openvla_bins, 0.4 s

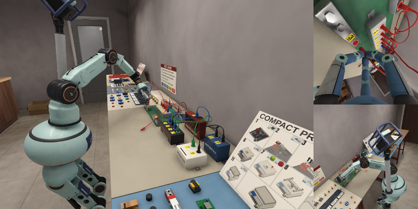R -73 -46 1346, 49 83 -25, 53 -51 -67, 5, tips 0 -13 146, 9 3 145, -8 3 146. Base. Camera 499, -1 -94 -33

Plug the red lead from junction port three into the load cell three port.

127 139 128 125 129 125 0 128 128 128 128 128 128 128 128 128 128 128 128
